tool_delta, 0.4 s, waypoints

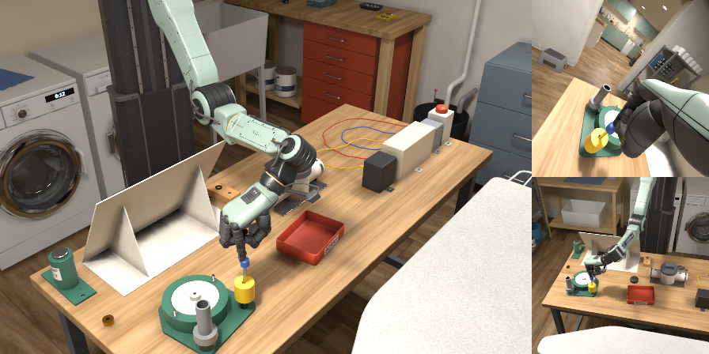R -65 801 956, -15 98 -10, -84 -18 -51, 0, tips 28 52 97, 23 56 149, 8 53 90, -14 48 80. Base. Camera 1819, -1 53 85, 100 1 0

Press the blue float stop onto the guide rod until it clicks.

R498495519501498499500t500501500i500500500m500499500r500500500 B500500500
